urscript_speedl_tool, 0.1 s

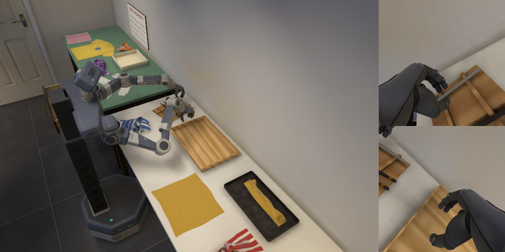R -14 1232 1482, 3 100 3, 77 -4 64, 56, tips 15 12 125, 23 82 126, 6 83 126, -10 40 66, -21 39 60. L -75 1265 1789, 2 100 2, -77 3 -64, 17, tips 15 -33 123, 24 -65 125, 6 -64 125, -10 -40 65, -22 -39 59. Base. Camera 2159, 0 66 75, 100 0 0

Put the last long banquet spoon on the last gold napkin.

speedl(in_tool([0.026, -0.007, 0.001, 0.00, 0.01, -0.06]), a=5) # right
rq_move(106) # right
set_thumb([0.000, 0.000, 0.000]) # right
set_index([0.000, 0.000, 0.000]) # right
set_middle([0.000, 0.000, 0.000]) # right
set_ring([0.000, 0.000, 0.000]) # right
set_little([0.000, 0.000, 0.000]) # right
speedl(in_tool([-0.025, -0.035, 0.036, -0.01, 0.00, -0.06]), a=5) # left
rq_move(198) # left
set_thumb([-0.002, 0.032, 0.010]) # left
set_index([-0.001, -0.017, 0.008]) # left
set_middle([0.002, -0.010, 0.011]) # left
set_ring([0.000, 0.000, 0.000]) # left
set_little([0.000, 0.000, 0.000]) # left
set_base([0.000, 0.000, 0.00])
